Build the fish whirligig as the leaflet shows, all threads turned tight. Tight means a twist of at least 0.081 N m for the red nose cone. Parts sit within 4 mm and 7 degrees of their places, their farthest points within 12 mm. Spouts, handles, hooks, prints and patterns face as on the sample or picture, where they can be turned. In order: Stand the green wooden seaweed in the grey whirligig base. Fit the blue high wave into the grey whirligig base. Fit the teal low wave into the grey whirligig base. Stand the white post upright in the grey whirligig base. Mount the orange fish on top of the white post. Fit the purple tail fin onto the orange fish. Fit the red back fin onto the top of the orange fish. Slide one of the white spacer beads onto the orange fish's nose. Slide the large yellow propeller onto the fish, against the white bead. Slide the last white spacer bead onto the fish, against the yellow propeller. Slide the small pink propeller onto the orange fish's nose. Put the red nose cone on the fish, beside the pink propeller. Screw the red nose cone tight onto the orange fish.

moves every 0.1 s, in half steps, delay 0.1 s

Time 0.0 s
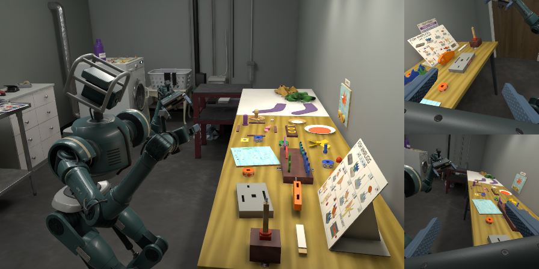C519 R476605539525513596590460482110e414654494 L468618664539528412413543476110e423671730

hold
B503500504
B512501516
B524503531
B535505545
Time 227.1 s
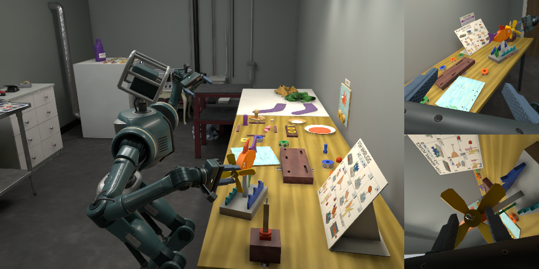C519 R522642534584520551470594514046e408663513 L496603711557528423421543457110e445657772

R491498495
R483496488
R471494480
R462486477497498500489
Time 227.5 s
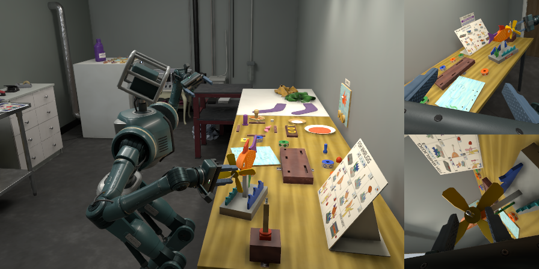C519 R519642532584520551470594514046e407665514 L496603711557528423421543457110e445657772

R460478476492496499500
R465466480485494497500
R474454488481492495500
R485442497475488495500
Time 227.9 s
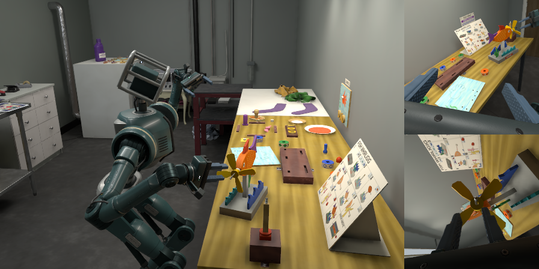C519 R511635527583522552471596505035e406667515 L496603711557528423421543457110e445657772

R495438504469486494500
R501434504465486492500
R501434504465486492500
R499434506465486492500
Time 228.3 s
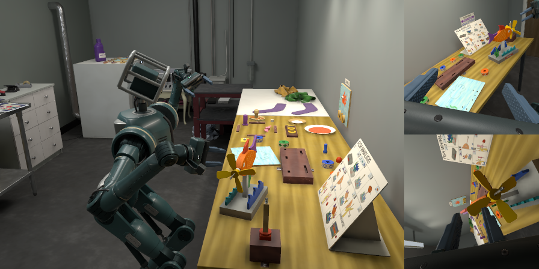C519 R510621528578531554476595479035e410655510 L496603711557528423421543457110e445657772

R501434507466486494500
R502434506466486494500
R501434504465486492500
R501434504465486492500
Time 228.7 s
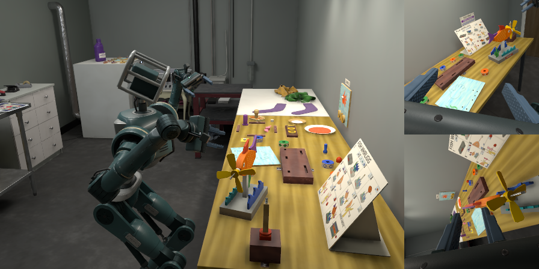C519 R510607529574542553485587453035e414638507 L496603711557528423421543457110e445657772

R501434504466486494500
R501438504469486494500
R501446502472488495500
R501458502478492495500
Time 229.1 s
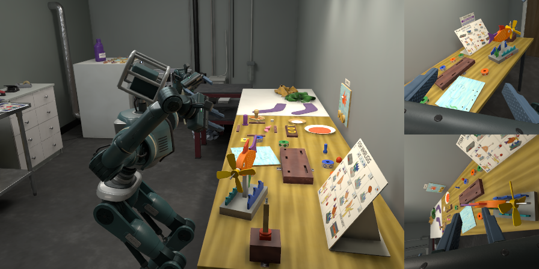C519 R510593530571551549495573432035e417619509 L496603711557528423421543457110e445657772

R501472502486494496500
R500484500493496498500e511488504
R500494500
hold
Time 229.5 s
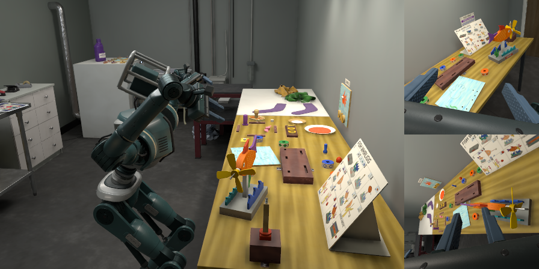C519 R510587531570554547500566425035e420611511 L496603711557528423421543457110e445657772

hold
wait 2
B502502502
B504505505
B505507507
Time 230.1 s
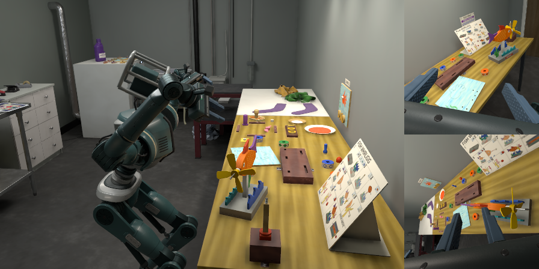C519 R511587531570554547500566425035e420612511 L496603711557528423421543457110e445657772

B507509509
B508511511
B510514513
B512516516
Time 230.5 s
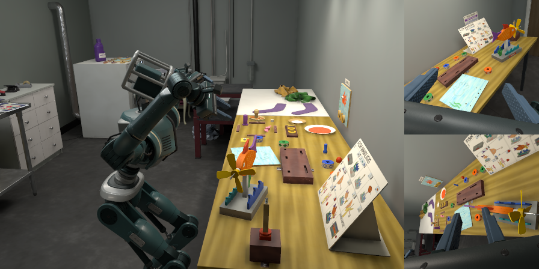C519 R517587537568554549502566425035e427612514 L498603717559528425422543455110e445657776

B514518518
B515520520
B516522521
B517524523
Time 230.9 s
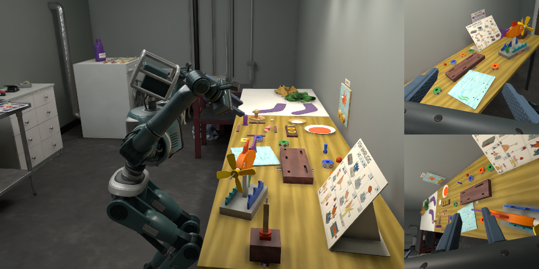C519 R530587549566554553506566425035e441612522 L501603728563528428424543451110e445657784

B519526525
B520528528
B521529529
B522531530
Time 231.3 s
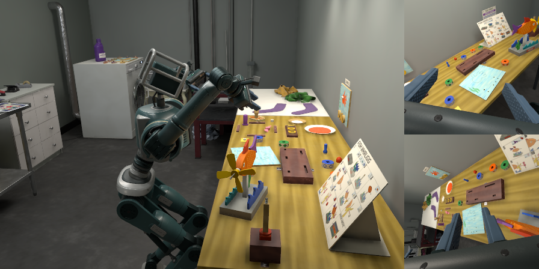C519 R547587568561554558512566426035e460612534 L504603744569528433429543445110e443657796

B523532531
B524534533
B525535534
B526536536
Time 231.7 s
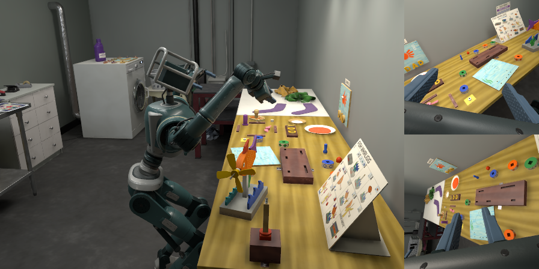C519 R565587594555554564519566427035e483612551 L506603764575528440434543438110e440657810

B527537536
B527538537
B528539538
B528539538
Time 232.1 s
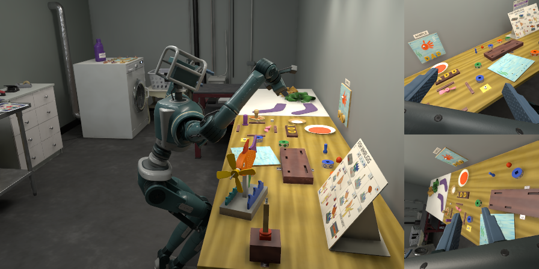C519 R584587625548554569527566430035e507612574 L505603788581528449442543431110e435657827

B528540539
B528540540
B529541540
B529541539
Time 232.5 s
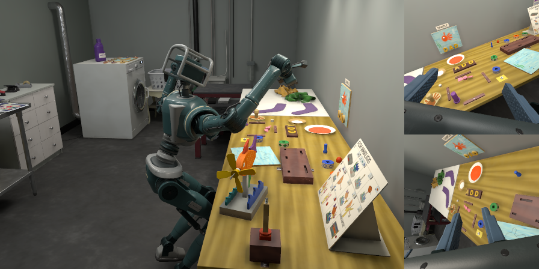C519 R599587661539554575535566434035e529612601 L502603813587528459450543425110e428657843

B529540539
B529540540
B528540539
B528540538
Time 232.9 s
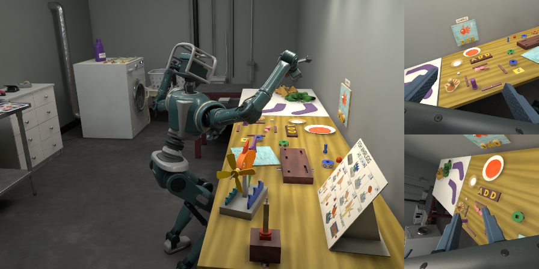C519 R611587699530554579543566439035e549612631 L496603838591528470460543419110e418657859

B528539538
B527538538
B526537536
B526536535
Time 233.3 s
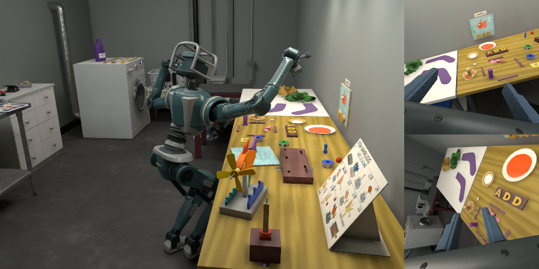C519 R617587737520554582550566444035e564612662 L486603862594528481470543415110e407657873

B525535534
B524534533
B524533532
B523531531
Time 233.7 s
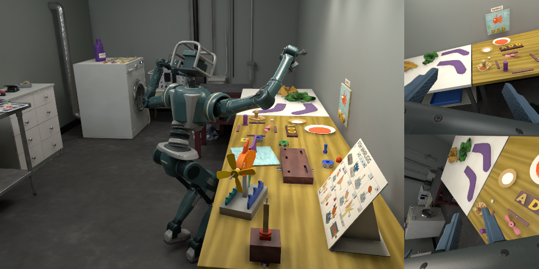C519 R619587772511554583556566450035e574612691 L476603881595528491479543412110e396657884

B521529529
B520527527
B519526525
B518524523
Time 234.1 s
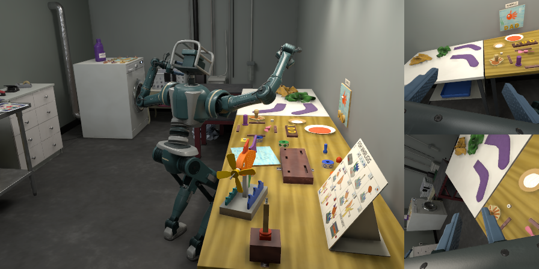C519 R618587801504554584560566455035e580612716 L465603897596528500487543411110e385657893

B516522522
B515520520
B513518518
B512516516
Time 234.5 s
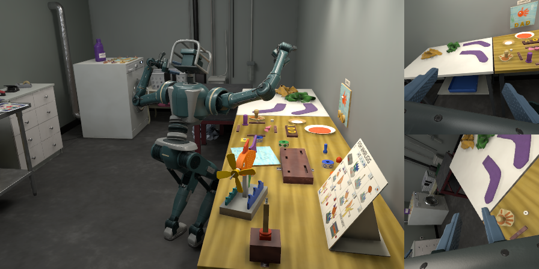C519 R615587823498554584563566459035e583612736 L456603909596528506493543410110e377657899

B510514514
B508512511
B507509509
B505507507
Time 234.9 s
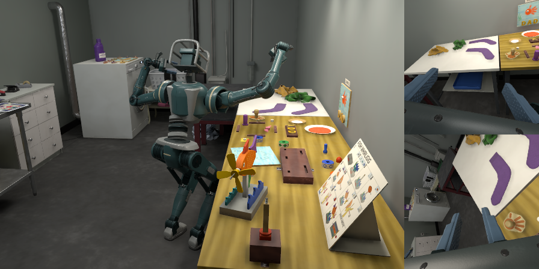C519 R613587837494554584565566462035e585612748 L450603916595528510497543410110e371657902

B504504505
B502502502
hold
hold
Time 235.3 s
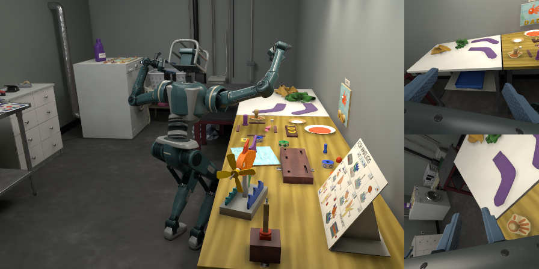C519 R612587842493554584565566463035e585612753 L448603918595528512498543410110e370657903

hold
hold
R500512500500496497500
R498526501498494494500
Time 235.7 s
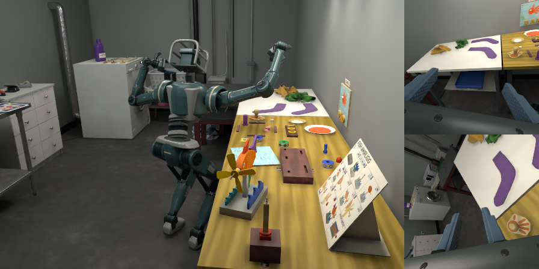C519 R612587842493554584565566463035e585612753 L448603918595528512498543410110e370657903

R500546503495488488500
R498564501493484482500
R498582501491480479500
R500594503491476476500
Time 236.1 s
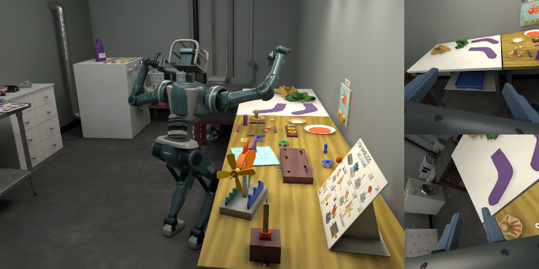C519 R612597842491557582574559467035e586617751 L448603918595528512498543410110e370657903

R498600504491474476500
R497600503490474475500
R498600501490474475500
R500598500490474475500
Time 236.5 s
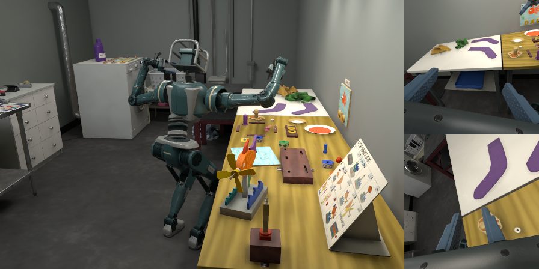C519 R611618842487565575589542479035e587627749 L448603918595528512498543410110e370657903

R501600502490474475500
R500598503491474476500
R500596503491476476500
R498596501491476474500
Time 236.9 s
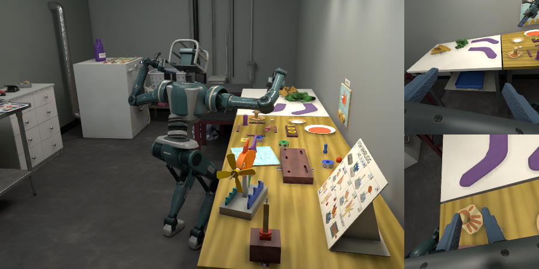C519 R611640843486572567597523496035e586635747 L448603918595528512498543410110e370657903

R500596500491476476500
R501590502492478478500
R501578502494484484500
R500562500495490488500e497504497
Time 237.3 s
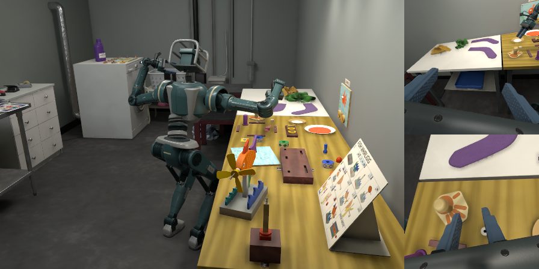C519 R611661843488579560599505513035e585641746 L448603918595528512498543410110e370657903

R500542500498494494500
R500524500
R500510500500500500500
R500504500
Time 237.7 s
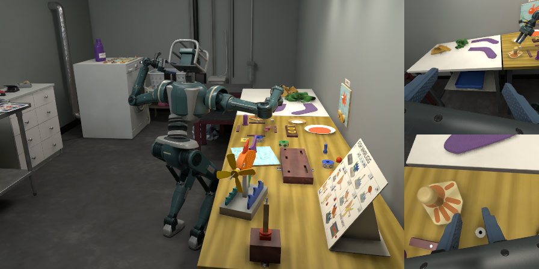C519 R611671843489581558598500518035e584642745 L448603918595528512498543410110e370657903

hold
hold
R504502492
R506506485499500498500
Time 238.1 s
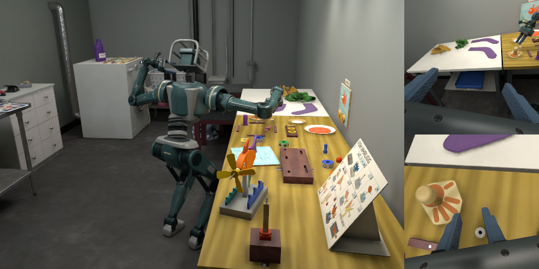C519 R611672843489581558598500518035e584642745 L448603918595528512498543410110e370657903

R508514481497500500500
R509524480
R510534481
R506538485
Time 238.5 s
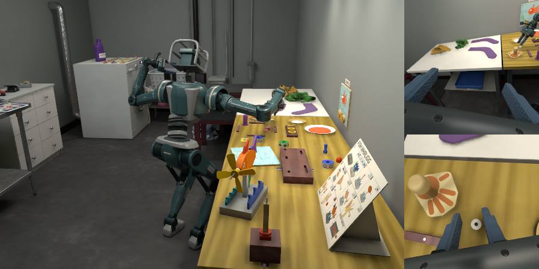C519 R613676839489582557598500518035e583645744 L448603918595528512498543410110e370657903

R504536492
R502530499
R500520500
R500512500
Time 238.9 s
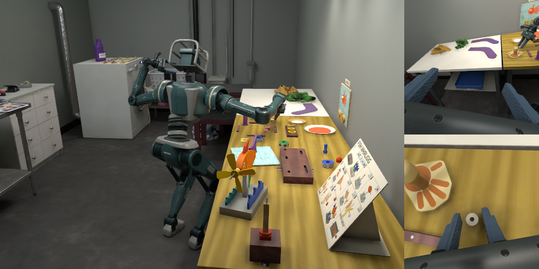C519 R614683837489582557598500518035e581649743 L448603918595528512498543410110e370657903

hold
hold
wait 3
R500498500
hold
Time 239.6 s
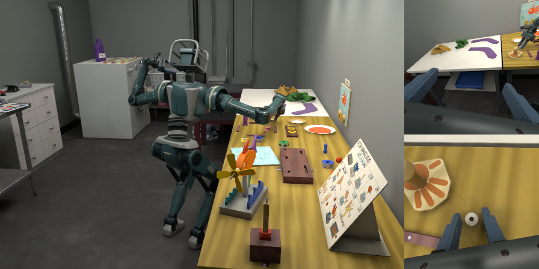C519 R614684837489582557598500518035e581649742 L448603918595528512498543410110e370657903

hold
hold
R499500498498498501465
hold
R500500500500500500500
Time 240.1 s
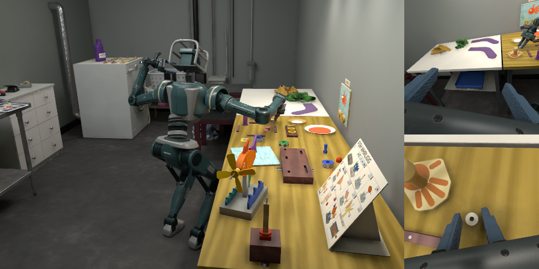C519 R614684837489582556598501519029e581649743 L448603918595528512498543410110e370657903

hold
hold
hold
R500498500
R500492500
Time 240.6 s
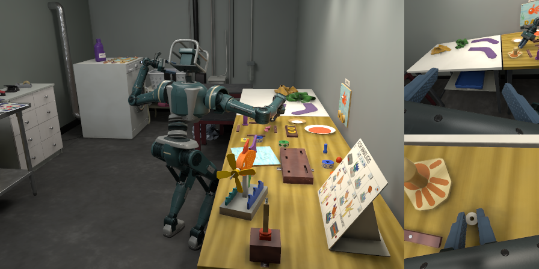C519 R614684837489582556598501519019e581649743 L448603918595528512498543410110e370657903

R500478500501502502500
R498462501502504506500
R497446503505506509500
R495428504507510515500
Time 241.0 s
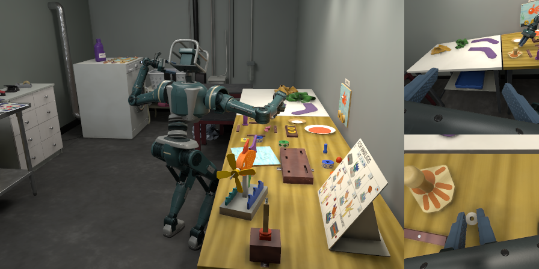C519 R614678837488581558599503516019e581648743 L448603918595528512498543410110e370657903

R493414504509514521500
R491404505512516524500
R491400505513518525500
R491400505514518527500
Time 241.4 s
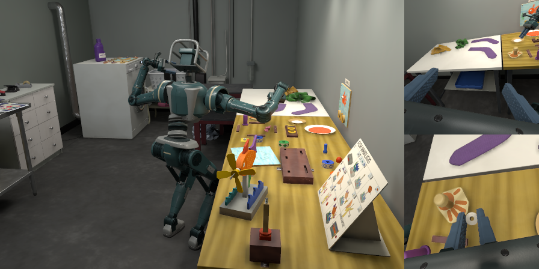C519 R612658838482573566598518506019e583646744 L448603918595528512498543410110e370657903

R491400505513518528500
R491398505513518528500
R491400505514518527500
R493400504514518527500
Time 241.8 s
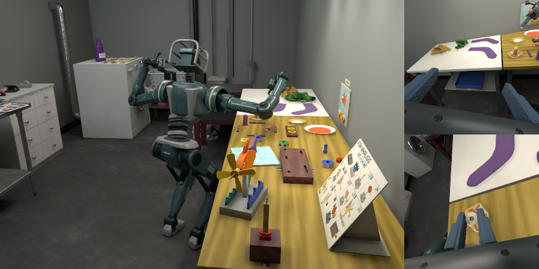C519 R610636839478562575592538495019e585642746 L448603918595528512498543410110e370657903

R494398505514518527500
R492398506514518527500
R493406504512516524500
R494420502511514520500
